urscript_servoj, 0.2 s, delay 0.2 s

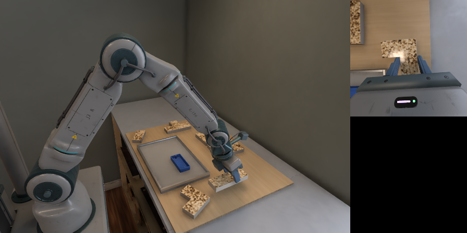R joints 8 29 2 111 14 17 -26, 622 -49 82, 41 4 -91, 11 -99 1, 48. Torso joints 466. Base. Camera 210 -537 628, 32 83 -45, 93 -36 0
servoj([0.1431, 0.5114, 0.0295, 1.9309, 0.2527, 0.2892, -0.4584])
rq_move(143)
set_torso([0.466])
set_base([0.000, 0.000, 0.0000])

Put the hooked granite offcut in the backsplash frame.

servoj([-0.0976, 0.3511, -0.0813, 2.1481, 0.2190, 0.2147, -0.2712])
rq_move(167)
set_base([0.000, 0.000, 0.0002])
